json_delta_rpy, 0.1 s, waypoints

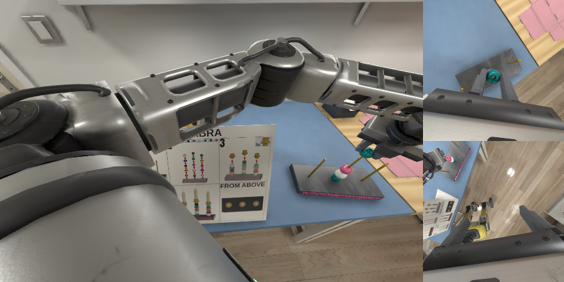R 346 -312 523, 0 0 -100, 0 -100 0, 110. L 588 -77 188, 42 1 -91, 1 -100 0, 30. Base. Head 44 48. Camera 97 55 516, 48 47 -74, 70 -72 0

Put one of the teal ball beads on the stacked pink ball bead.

{"right": {"position": {"x": -0.2, "y": 0.1, "z": 0.1}}, "left": {"position": {"x": 0.4, "y": 0.7, "z": -4.9}, "rotation": {"roll": 0.0, "pitch": -0.1, "yaw": 0.6}, "grip": 0.18}, "base": {"forward": -0.1, "left": 0.0, "turn_left": -0.1}, "head": {"pan": -0.9, "tilt": -0.4}}
